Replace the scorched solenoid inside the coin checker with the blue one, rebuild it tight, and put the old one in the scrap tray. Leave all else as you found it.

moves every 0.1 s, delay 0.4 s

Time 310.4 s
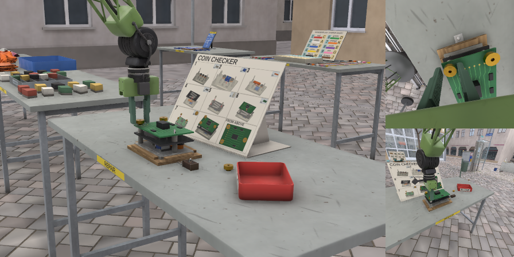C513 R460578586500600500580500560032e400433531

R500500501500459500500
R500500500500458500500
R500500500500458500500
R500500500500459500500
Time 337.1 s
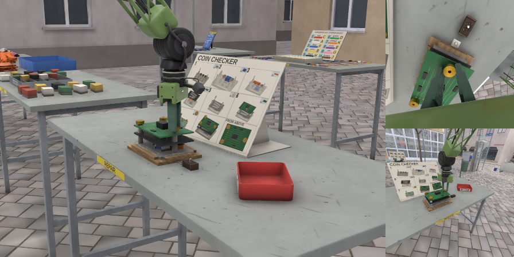C513 R487578561500600500456500410024e415436516

R500502499500542500500
R500502499500542500500
R500502499500542500500
R500501499500542500500
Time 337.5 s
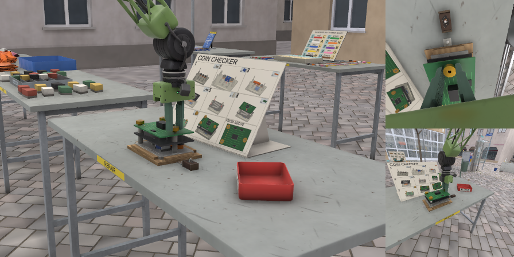C513 R487578561500600500412500452024e415436516

R500501499500542500500
R499501499500542500500
R499501499500542500500
R499501499500542500500
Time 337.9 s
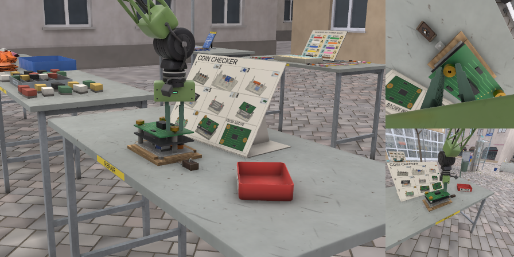C513 R487578561500600500401500511024e415436516

R499501499500542500500
R499501499500542500500
R499501499500542501500
R499501499500542501500
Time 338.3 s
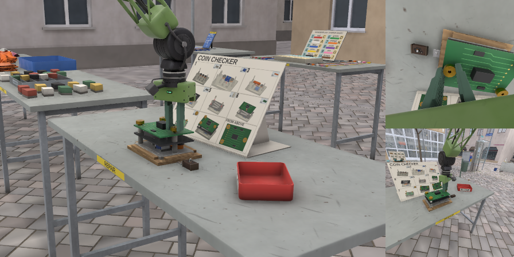C513 R487578561500600500425500566024e415436516

R499501499500541500500
R499501500500541500500
R499501500500542501500
R499501500500542501500
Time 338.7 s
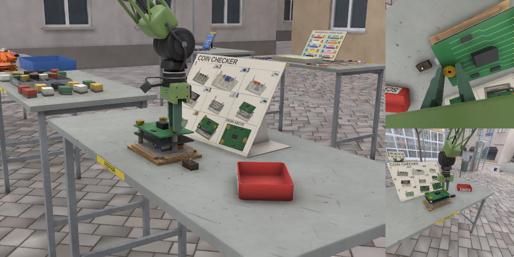C513 R487578561500600500476500597024e415436516

R499501500500542500500
R499501500500542500500
R499501500500542501500
R499501500500542501500
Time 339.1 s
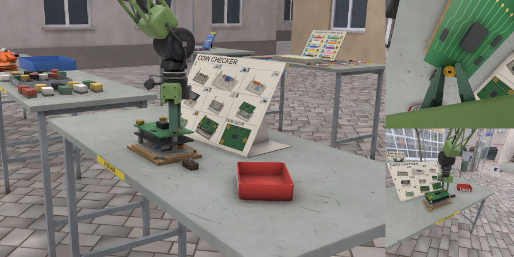C513 R487578561500600500535500594024e415436516

R499501500500542500500
R499501500500542500500
R500501500500541500500
R500501501500541500500
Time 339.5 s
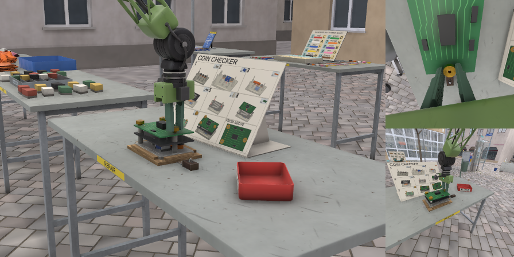C513 R487578561500600500583500556024e415436516

R500501501500542500500
R500501501500542500500
R500501500500542500500
R500501500500542500500
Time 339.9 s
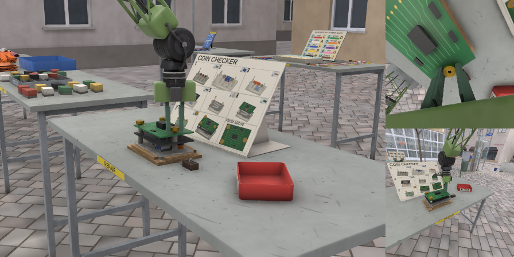C513 R487578561500600500600500499024e415436516

R500501500500539500500
R500501501500525500500
hold
hold
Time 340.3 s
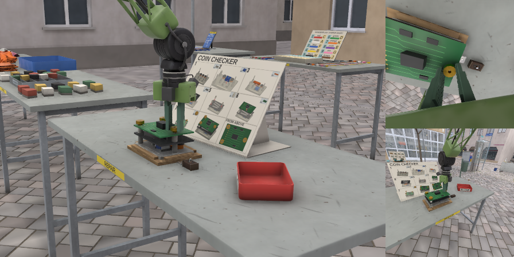C513 R487578561500600500581500442024e415436516

hold
R500501500500483500510
R500501500500466500507
R500501500500459500500
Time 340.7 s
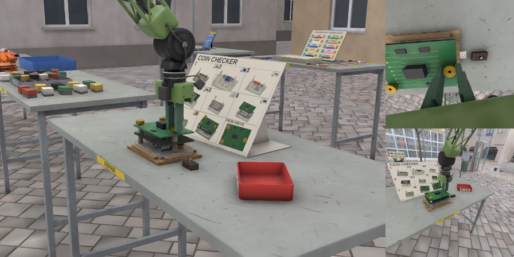C513 R487578561500600500567500426024e415436516

R500500500500459500500
R500499500500459500500
R500500500500459500500
R500500500500459500500
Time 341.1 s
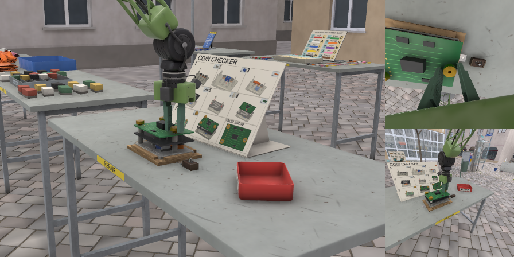C513 R487578561500600500590500457031e415436517

R500500500500459500500
R500500500500459500500
R500500500500459500500
R500500500500458500500
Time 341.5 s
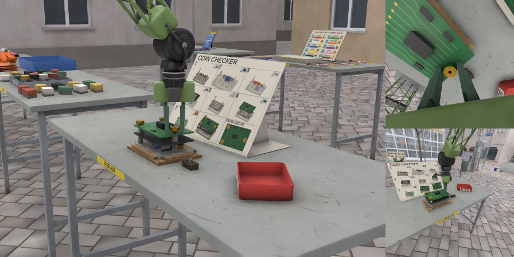C513 R487578561500600500599500516031e415436517

R500500500500458500500
R500500500500459501500
R500500500500459501500
R500500500500459500500
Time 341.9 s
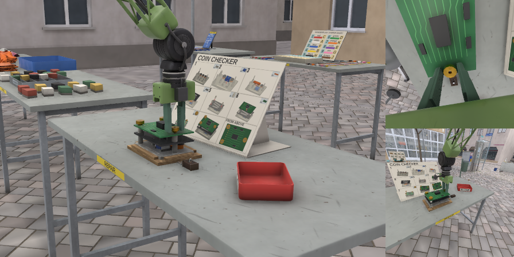C513 R487578561500600500572500569031e415436517

R500500500500459500500
R500500500500459500500
R501500500500459500500
R500499500500459500500
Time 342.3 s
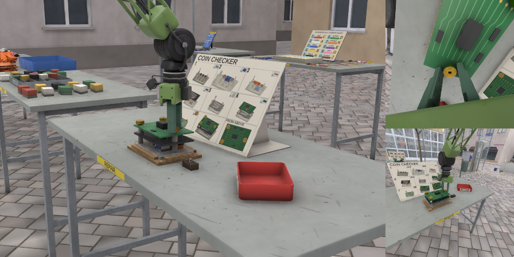C513 R487578561500600500519500598031e415436516

R500500500500459500500
R500500500500459500500
R500500500500458500500
R500500500500458500500
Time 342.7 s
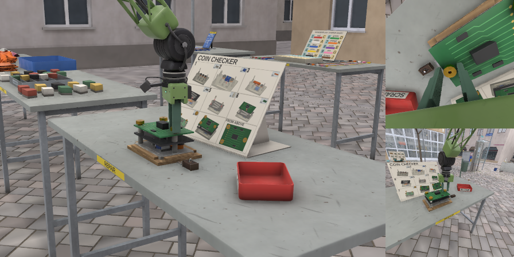C513 R487578561500600500460500592031e415436516

R500500500500459500500
R500500500500459500500
R500500500500459500500
R500500500500459500500
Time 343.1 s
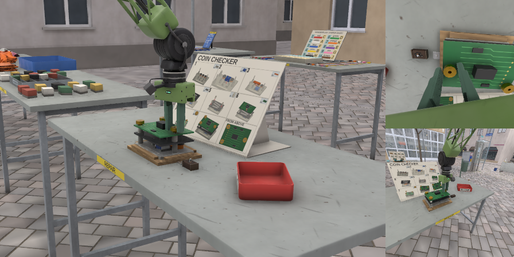C513 R487578561500600500414500552031e415436516

R500500500500459500500
R500500500500459500500
R500500500500459500500
R500500500500459500500
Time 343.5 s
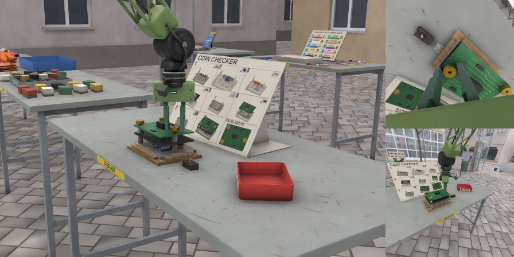C513 R487578561500600500400500494031e415436516

R500500500500459500500
R500500500500459500500
R500500500500459500500
R500500500500458500500
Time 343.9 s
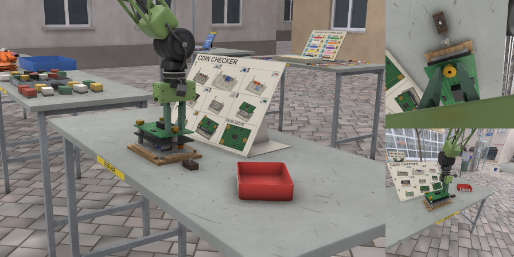C513 R487578561500600500421500438031e415436516

R500500500500458500500
R500500500500459500500
R500500500500459500500
R500500500500462500500
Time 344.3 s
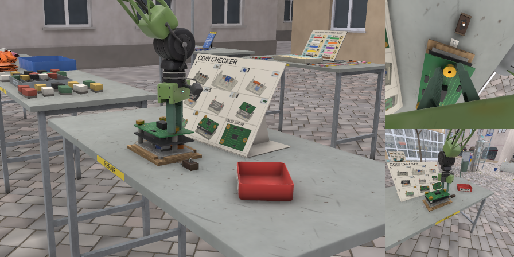C513 R487578561500600500471500404031e415436516

R500500500500476500500
R500500500500491500500
hold
hold
